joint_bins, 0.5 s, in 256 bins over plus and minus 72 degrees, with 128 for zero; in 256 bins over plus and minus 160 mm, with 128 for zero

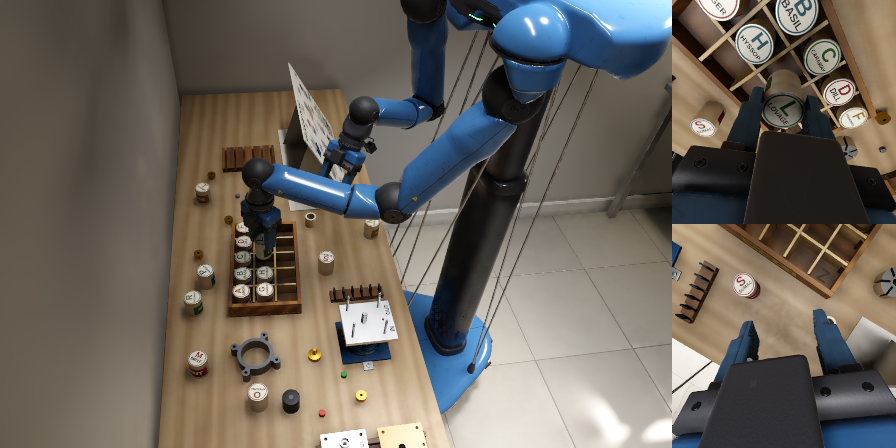R joints -30 -23 141 0 -88 -3, 339 -65 1039, 43 25 -87, 54 -84 3, 59. L joints -24 25 78 0 -103 58, 539 8 966, 0 0 -100, 56 -83 0, 42. Torso joints 804. Base. Camera 684 987 2017, -23 -67 -71, -96 28 5

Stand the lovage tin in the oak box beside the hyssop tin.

128 128 128 128 128 128 161 128 127 112 128 145 127 90 128 128 128 128
